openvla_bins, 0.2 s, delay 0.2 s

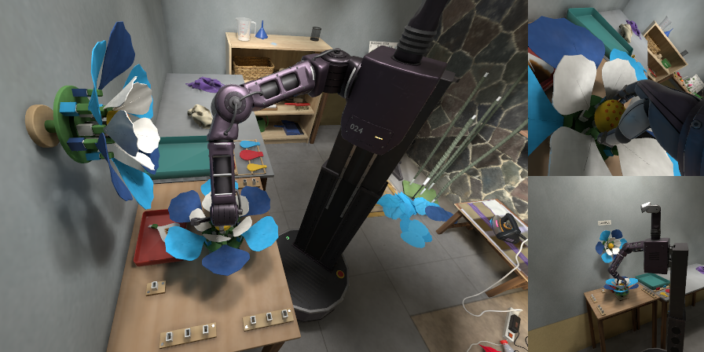R -138 149 780, -9 71 70, -10 -70 70, 60, tips 13 3 104, 20 76 105, 5 76 106, -9 34 55, -18 33 50. Base. Camera 809, 10 -71 -70

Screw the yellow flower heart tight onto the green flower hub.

128 128 128 136 69 70 190 128 128 128 128 128 128 128 128 128 128 128 128 128 128 128 128 128 128
